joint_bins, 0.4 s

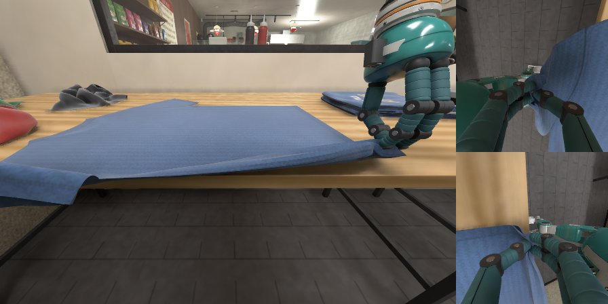R joints 97 75 -73 110 111 -95 -124, 391 -241 853, -41 0 -91, -91 -1 41, 0, tips 0 -9 145, 12 4 146, -12 4 146. L joints 123 93 -103 135 -65 80 61, 289 263 879, -36 -1 -93, 93 1 -36, 0, tips 0 9 145, 12 -2 147, -12 -3 146. Torso joints 397. Base. Head 0 30. Camera 188 0 947, 87 0 -50, 0 -100 0

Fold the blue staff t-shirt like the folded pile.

131 121 128 113 134 117 123 0 128 128 128 128 128 128 128 128 128 138 124 139 108 143 146 119 0 128 128 128 128 128 128 128 128 128 128 128 128 128 128 128
